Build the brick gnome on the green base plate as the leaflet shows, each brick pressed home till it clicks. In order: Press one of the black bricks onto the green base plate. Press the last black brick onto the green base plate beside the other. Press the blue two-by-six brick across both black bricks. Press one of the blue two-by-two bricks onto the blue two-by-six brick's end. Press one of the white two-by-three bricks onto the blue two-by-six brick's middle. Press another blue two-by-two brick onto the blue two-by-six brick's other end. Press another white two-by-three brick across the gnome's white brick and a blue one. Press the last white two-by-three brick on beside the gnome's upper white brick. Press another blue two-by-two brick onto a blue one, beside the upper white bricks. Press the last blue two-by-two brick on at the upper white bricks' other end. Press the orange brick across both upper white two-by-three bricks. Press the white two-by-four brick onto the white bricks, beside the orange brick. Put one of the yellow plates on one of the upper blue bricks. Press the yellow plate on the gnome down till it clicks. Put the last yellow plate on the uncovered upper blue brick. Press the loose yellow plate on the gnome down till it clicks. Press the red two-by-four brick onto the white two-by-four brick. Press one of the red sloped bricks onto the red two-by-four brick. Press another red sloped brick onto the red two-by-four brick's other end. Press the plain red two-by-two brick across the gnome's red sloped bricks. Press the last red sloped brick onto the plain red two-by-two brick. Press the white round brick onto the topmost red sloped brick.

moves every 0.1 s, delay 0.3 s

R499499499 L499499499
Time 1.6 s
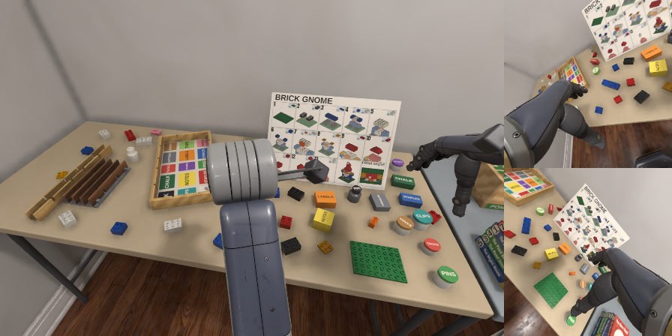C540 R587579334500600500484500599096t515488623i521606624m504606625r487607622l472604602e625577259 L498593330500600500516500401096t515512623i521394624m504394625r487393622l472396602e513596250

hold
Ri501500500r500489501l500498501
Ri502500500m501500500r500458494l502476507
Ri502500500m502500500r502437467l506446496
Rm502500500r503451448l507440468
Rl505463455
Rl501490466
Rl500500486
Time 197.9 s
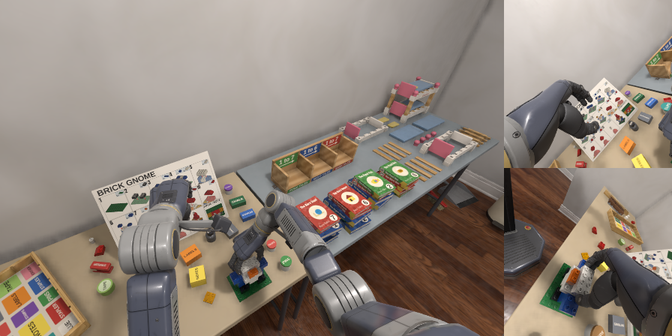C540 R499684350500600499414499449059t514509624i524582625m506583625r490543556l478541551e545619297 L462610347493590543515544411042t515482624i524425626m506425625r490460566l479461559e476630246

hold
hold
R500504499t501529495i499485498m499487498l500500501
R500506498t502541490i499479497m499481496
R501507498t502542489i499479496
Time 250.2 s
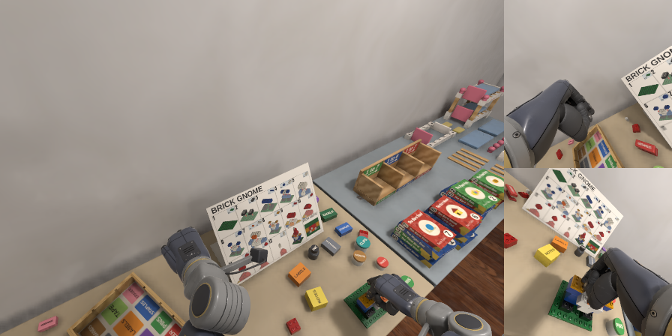C540 R587682326485595526453470583000t522544580i518546624m506544574r490540567l478539560e548636248 L466628328475590536552543426000t521456581i518453624m506456575r490460566l477462560e459635231

hold
hold
hold
hold
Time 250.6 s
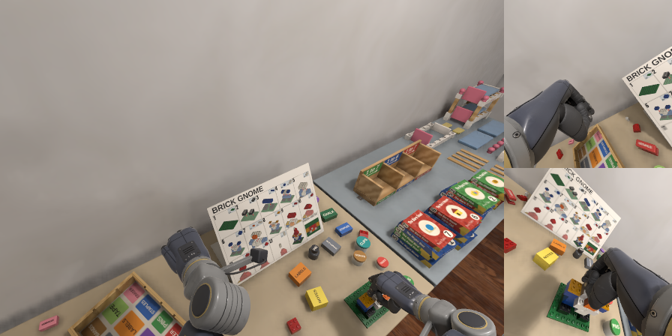C540 R587679326485595526454470584000t522544580i518548625m506544574r490540566l478539560e548636248 L466628328475590536552544426000t521456581i518453624m506456575r490460566l477462560e459635232

hold
Lt500500502i499496501
Lt499501514i499482504m499499511
Lt497517536i499463504m499486534
Lt495544541i503451501m499463547l501499500
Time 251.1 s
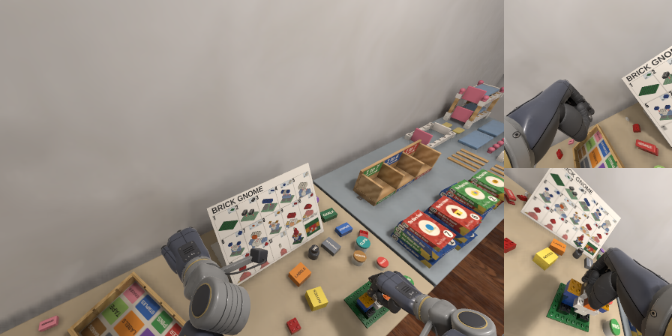C540 R587679326485595526454470584000t522544580i518548625m506544574r490540567l478539560e548636248 L466628328475590536552544426000t521456581i518453624m506456575r490460566l477462560e459635232

Lt495553525i504462498m501443536
Lt497537506i504478496m501458515
Lt499517498i505487496m501473501l501500500
Lt500506499
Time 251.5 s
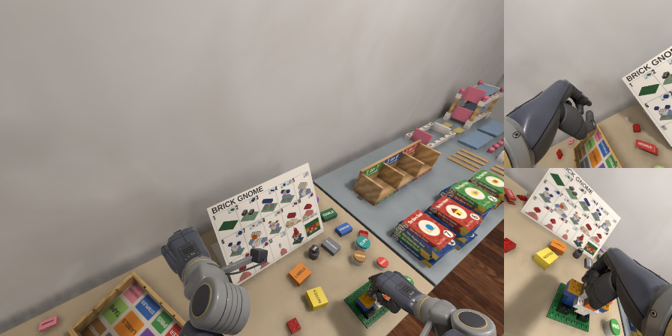C540 R587679326485595526454470584000t522544580i518548625m506544574r490540566l478539560e548636248 L466628328475590536552544426026t518473617i517421629m505443610r490460566l478461560e459635232

Li502492498
R499498499 L498500499t500493501i501500499m500504500
R495491502 L489504496500499500500t500489501i500503500m500506500
R488483505501499500500 L478510493499498499500t500493500i500506500m500506500
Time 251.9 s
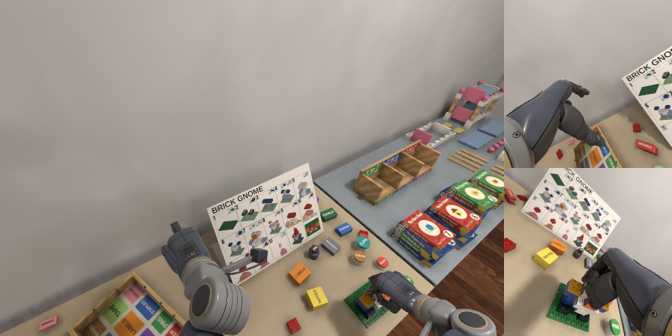C540 R587679326485595526454470584000t522544580i518548625m506544574r490540566l478539560e548636248 L466628328475590536552544426096t515511623i523400626m506396625r490460566l479461560e459635232

R481472508502498501500 L465516490498496498500t500496500i500505500m500506500
R476463510502498501500 L455520488497494498500t500497500i500502500m500502500
R474459512503498501500 L451521487497494498500t499499500i500502500m500503500
R473458513504497502500 L451522487497493497500
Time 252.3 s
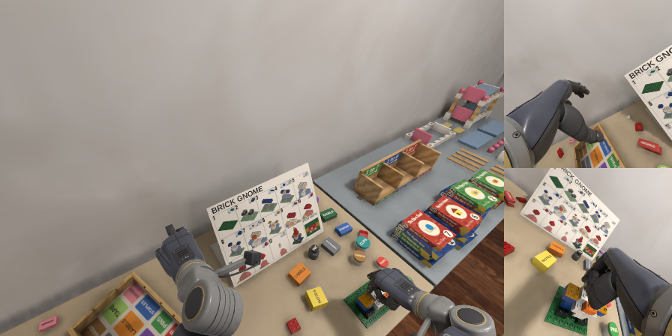C540 R584675327485595527454469583000t522544580i518548625m506544574r490540566l478539560e547636247 L461630327475590535553543427086t516502624i524401625m506400625r490460566l479461560e453636231

R474458513504497503500 L452522487497493497500t500501500
R474459513503497503500 L452522487497492497500
R474460512503497502500 L452522487496492497500
R475459512504497502500 L452522487496492496500
